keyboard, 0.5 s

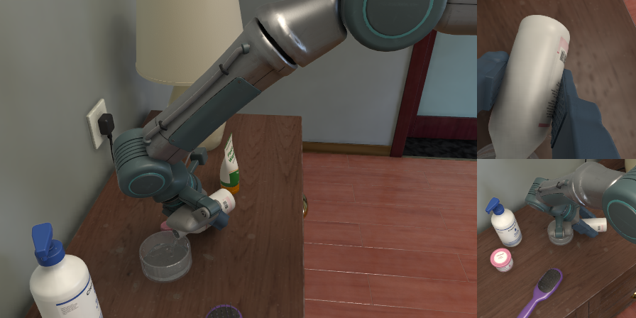R -46 544 603, 39 82 42, 74 0 -68, 45. Camera 1391, -1 56 83, 100 2 0

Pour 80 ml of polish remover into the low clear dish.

> a1 x2
